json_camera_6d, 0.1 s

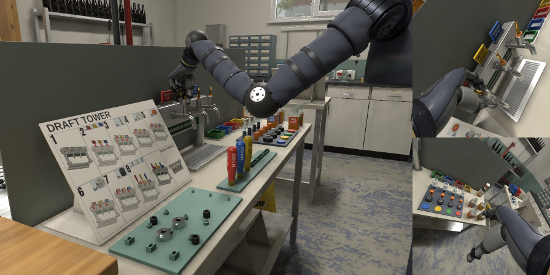R 632 -378 1421, 0 97 26, -65 -19 73, 96, tips 15 -12 123, 21 106 124, 4 106 125, -13 107 122, -28 104 102. L -75 -136 1123, 0 97 25, 55 21 -81, 24, tips 16 -27 124, 24 -66 125, 5 -66 125, -10 -43 56, -22 -41 51. Base. Camera 1233, 0 -97 -26
{"right": {"position": [0.632, -0.378, 1.421], "rotation": [-0.757, 0.172, -0.630, -0.653, -0.195, 0.732], "gripper": 0.096, "thumb": [0.015, -0.012, 0.123], "index": [0.021, 0.106, 0.124], "middle": [0.004, 0.106, 0.125], "ring": [-0.013, 0.107, 0.122], "little": [-0.028, 0.104, 0.102]}, "left": {"position": [-0.075, -0.136, 1.123], "rotation": [0.833, -0.136, 0.537, 0.554, 0.212, -0.805], "gripper": 0.024, "thumb": [0.016, -0.027, 0.124], "index": [0.024, -0.066, 0.125], "middle": [0.005, -0.066, 0.125], "ring": [-0.010, -0.043, 0.056], "little": [-0.022, -0.041, 0.051]}, "base": [0.000, 0.000, 0.000]}

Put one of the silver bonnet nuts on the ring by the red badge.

{"right": {"position": [0.632, -0.378, 1.421], "rotation": [-0.757, 0.172, -0.630, -0.653, -0.194, 0.732], "gripper": 0.096, "thumb": [0.015, -0.012, 0.123], "index": [0.021, 0.106, 0.124], "middle": [0.004, 0.106, 0.125], "ring": [-0.013, 0.107, 0.122], "little": [-0.028, 0.104, 0.102]}, "left": {"position": [-0.076, -0.135, 1.124], "rotation": [0.992, -0.033, 0.119, 0.124, 0.251, -0.960], "gripper": 0.009, "thumb": [0.016, -0.043, 0.120], "index": [0.023, -0.058, 0.123], "middle": [0.006, -0.058, 0.123], "ring": [-0.010, -0.043, 0.056], "little": [-0.022, -0.041, 0.050]}, "base": [0.000, 0.000, 0.000]}
